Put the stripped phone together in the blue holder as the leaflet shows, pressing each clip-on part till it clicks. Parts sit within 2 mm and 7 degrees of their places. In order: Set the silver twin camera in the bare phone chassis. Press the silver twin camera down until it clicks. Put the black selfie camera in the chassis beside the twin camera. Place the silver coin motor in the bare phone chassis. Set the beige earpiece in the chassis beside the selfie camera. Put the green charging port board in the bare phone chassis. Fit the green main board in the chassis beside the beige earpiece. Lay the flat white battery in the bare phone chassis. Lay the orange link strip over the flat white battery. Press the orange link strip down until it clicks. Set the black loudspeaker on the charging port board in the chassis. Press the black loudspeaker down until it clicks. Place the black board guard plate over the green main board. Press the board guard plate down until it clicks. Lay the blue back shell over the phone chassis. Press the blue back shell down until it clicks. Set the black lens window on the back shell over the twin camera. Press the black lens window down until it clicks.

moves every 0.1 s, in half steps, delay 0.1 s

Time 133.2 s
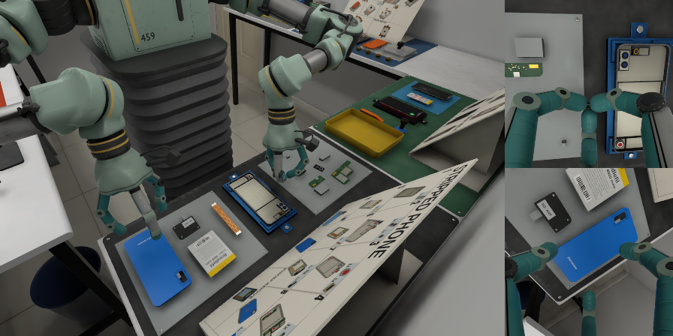C544 R447610319517595473466480408079t500452646i541524646m459524646e369561317 L518622357510596473462479410006t500510633i510494633m489494633e555561429

L478504394527500511500
L482506414536500512500
L487508440537500511500
L493506469528500508500
hold
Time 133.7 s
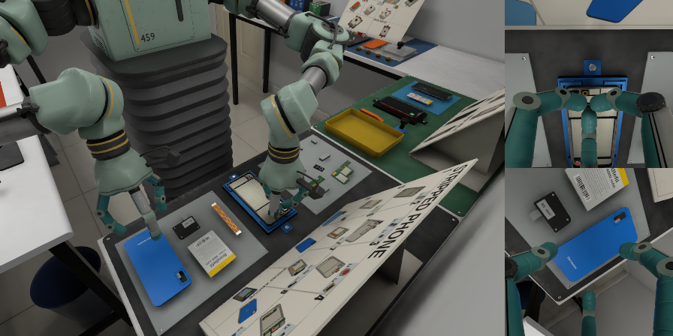C544 R447610318517595473466480408079t500452646i541524646m459524646e369561317 L514624336502600494463495407006t500510633i510495633m489494633e538558405

hold
hold
hold
hold
L498506501
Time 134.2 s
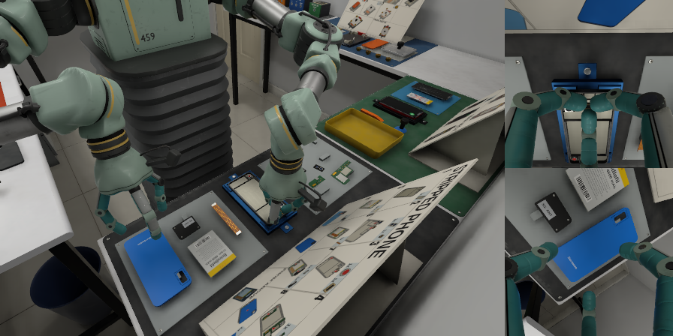C544 R447610319517595473466480408079t500452646i541524646m459524646e369561317 L514624335500600500463500407006t500510633i510495633m489494633e535557402

L498514501
L500518503
L500514503
L500510503
hold
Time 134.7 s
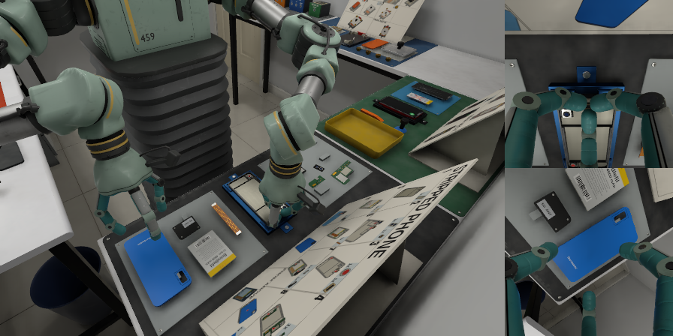C544 R447610319517595473466480408079t500452646i541524646m459524646e369561317 L513627334500600500463500407006t500510633i510495633m489494633e534559401

hold
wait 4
L499496506
hold
hold
hold
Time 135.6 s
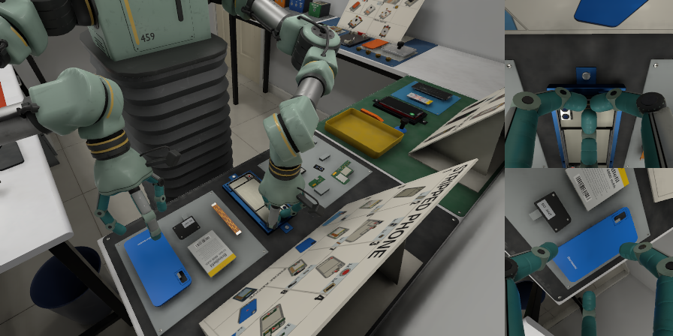C544 R447610319517595473466480408079t500452646i541524646m459524646e369561317 L513628334500600500463500407006t500510633i510495633m489494633e534559402

Lt500499499i498501498m502501499
Li499500500m501500500
Lt500501500i501500500m499500500
Lt500503500i502499500m498499500
Lt500504500i503498500m496498500
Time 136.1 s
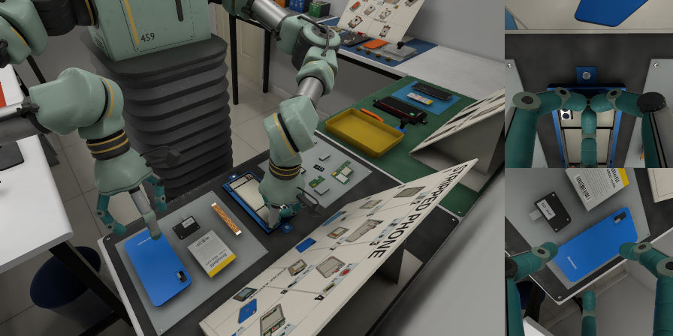C544 R447610319517595473466480408079t500452646i541524646m459524646e369561317 L513628334500600500463500407007t500511633i510494633m489494633e534559402

Lt500506500i505497500m495497500
Lt500505500m497498500
hold
hold
hold
hold
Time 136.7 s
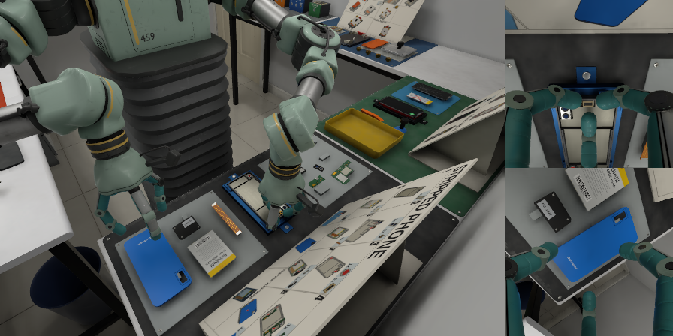C544 R447610319517595473466480408079t500452646i541524646m459524646e369561317 L513628334500600500463500407019t500518632i516491633m485491633e534559402

hold
L500492503t500503500i503498500m497498500
L500488503
L500480503
L502478506497502500500t500501500
L509478514490506498500
L516482526482512494500
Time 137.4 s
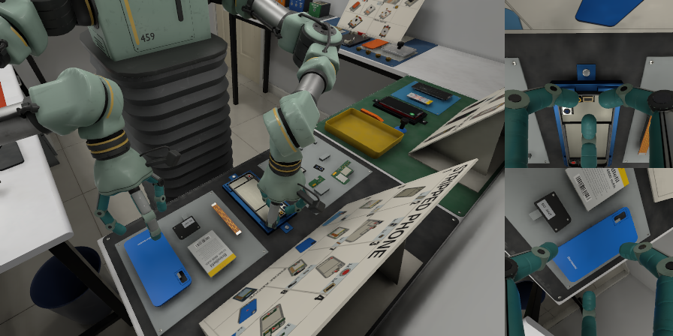C544 R447610318517595473466480408079t500452646i541524646m459524646e369561317 L513625335500600499462499407026t500521632i519489633m482490633e535558402

L528488547480524491500
L540492565481534490500
L552496579490544490500
L556498584496546493500
L556502581507548496500
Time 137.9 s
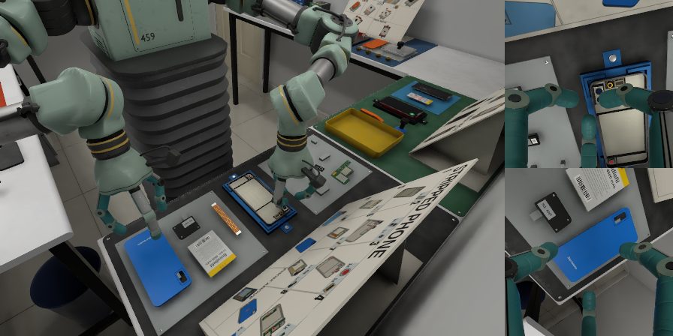C544 R447610319518595473466480408079t500452646i541524646m459524646e369561317 L521623345505599486443492418026t500521632i519489633m482490633e547557415

L552506576516544500500
L543508558521536504500
L530510543522524508500
L517506524516514507500
hold
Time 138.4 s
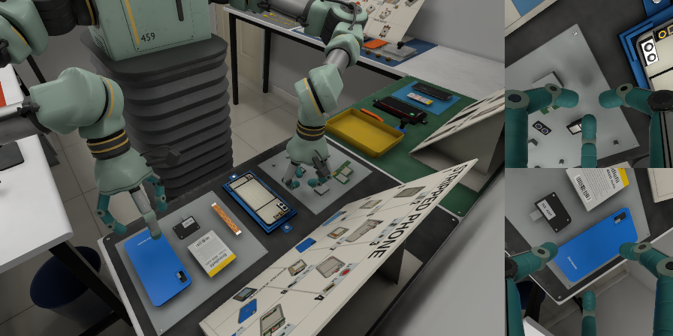C544 R447610319517595473466480408079t500452646i541524646m459524646e369561317 L530625359501600497423499436026t500521632i519489633m482490633e555553425

hold
hold
hold
L526500520511492488500
L553500537521486478500
L575502550529482469500
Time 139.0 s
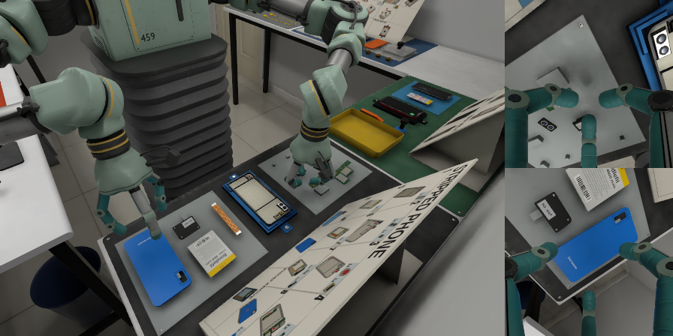C544 R447610319517595473466480408079t500452646i541524646m459524646e369561317 L533626361503600502423504436026t500521632i519489633m482490633e555552425

L576502552529482469500e493482482
L554510538519486476500e494496489
L528516521
L508520509
L500516503
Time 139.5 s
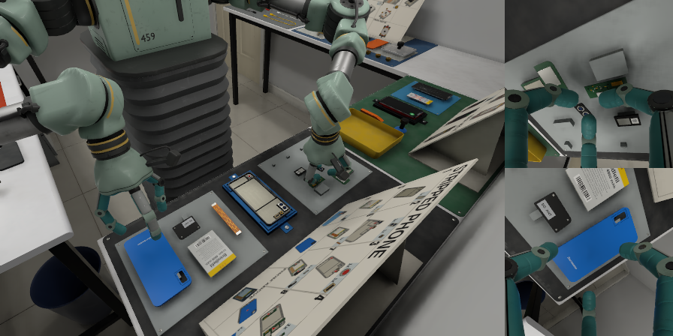C544 R447610319517595473466480408079t500452646i541524646m459524646e369561317 L545628369518597518432526431026t500521632i519489633m482490633e554549423

L498512501
L497508500
L496506501
L493502498
L487502497
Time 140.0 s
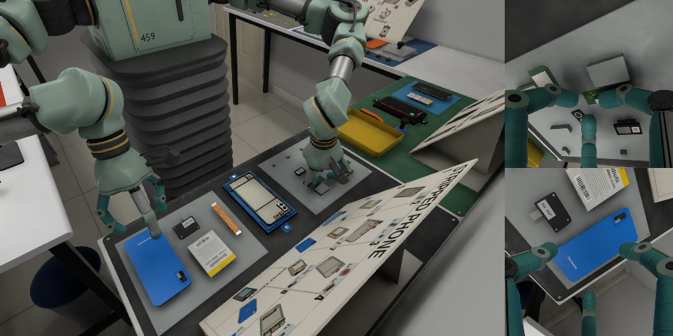C544 R447610319517595473466480408079t500452646i541524646m459524646e369561317 L545630369518597518433526431025t500520632i519489633m482490633e554551422

L482500494t500502501
L477500491
L474500487
L471500487
L471500487t500503502
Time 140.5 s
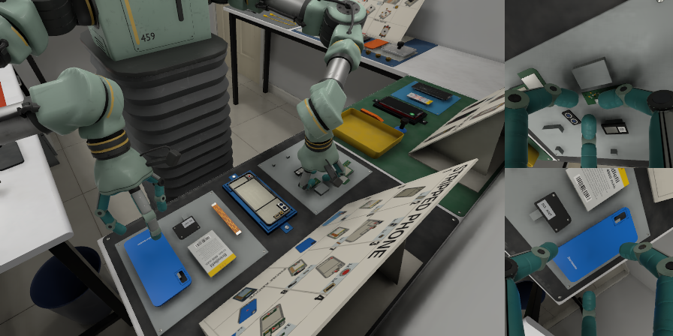C544 R447610319517595473466480408079t500452646i541524646m459524646e369561317 L541630366518597518432525431025t500520632i519489633m482490633e552551420

L471500487
L473502489
L477502491
L482502494
L489502496
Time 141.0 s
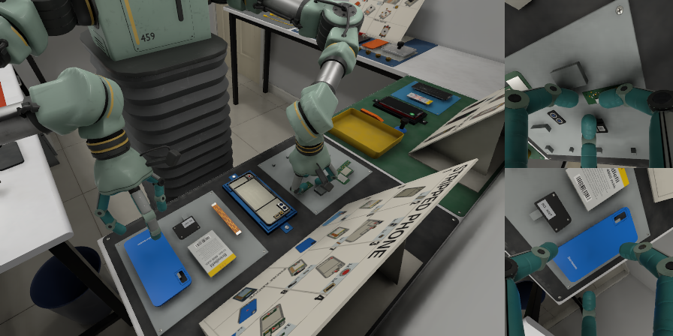C544 R447610319517595473466480408079t500452646i541524646m459524646e369561317 L536630363518597518432525431026t500521633i519489633m482490633e549551416

hold
L497498503
L499494506
L499486506
L500480503498502501500
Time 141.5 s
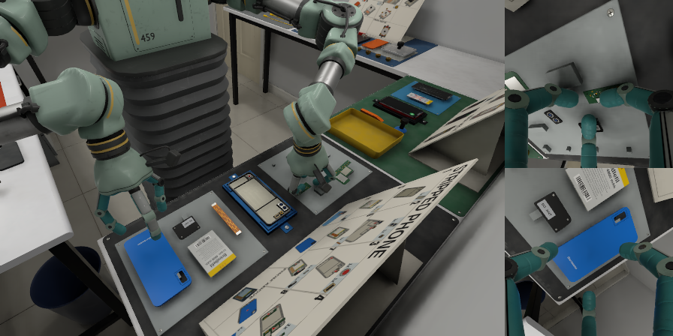C544 R447610319517595473466480408079t500452646i541524646m459524646e369561317 L535630363518597518432526431027t500522633i519489633m482490633e549551415

L489478493490506510500t500500499
L479480484481514521500t500499499
L470482476474518529500
L471484474473520530500t500499500
L479488481479514522500
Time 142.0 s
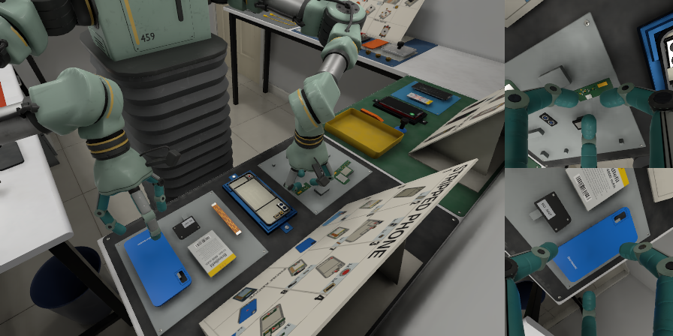C544 R447610319518595473466480408079t500452646i541524646m459524646e369561317 L531627359507599507425510435027t500522633i519489633m482490633e551551419

hold
hold
hold
hold
hold
L497510503t500502500i502499500m498499500
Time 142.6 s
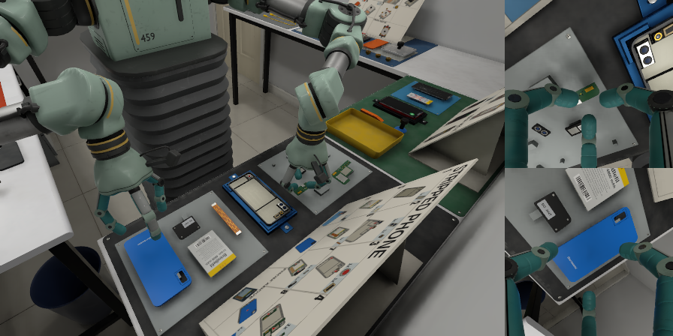C544 R447610319517595473466480408079t500452646i541524646m459524646e369561317 L529626357500600500422500438026t500522633i519489633m482490633e553553422

L496522501
L496530501
L498528501
L500520503
L500512503500500500500
